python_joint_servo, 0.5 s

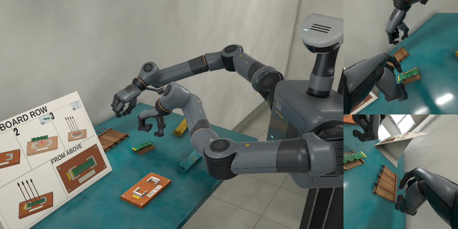R joints 47 94 -71 77 -22 35 91, 620 -468 75, 31 -3 -95, 73 64 22, 6, tips 17 30 108, 25 62 109, 6 44 75, -13 40 67. L joints 78 0 -68 78 43 -71 54, 510 -291 81, 1 0 -100, -78 63 0, 17, tips 17 -23 108, 26 -69 109, 6 -44 75, -13 -40 67. Torso joints 543. Camera 636 983 764, -14 -90 -42, -99 13 5
right.servo_j([0.823, 1.641, -1.234, 1.339, -0.378, 0.608, 1.584])
right.gripper.move(0.006)
right.move_thumb(0.017, 0.030, 0.108)
right.move_index(0.025, 0.062, 0.109)
right.move_middle(0.006, 0.044, 0.075)
right.move_ring(-0.013, 0.040, 0.067)
left.servo_j([1.367, 0.004, -1.193, 1.365, 0.754, -1.246, 0.948])
left.gripper.move(0.017)
left.move_thumb(0.017, -0.023, 0.108)
left.move_index(0.026, -0.069, 0.109)
left.move_middle(0.006, -0.044, 0.075)
left.move_ring(-0.013, -0.040, 0.067)
torso.move(0.543)

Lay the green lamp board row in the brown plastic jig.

right.servo_j([0.968, 1.534, -1.366, 1.104, -0.469, 0.897, 1.956])
right.move_thumb(0.017, 0.030, 0.107)
right.move_ring(-0.013, 0.040, 0.066)
left.move_thumb(0.017, -0.023, 0.107)
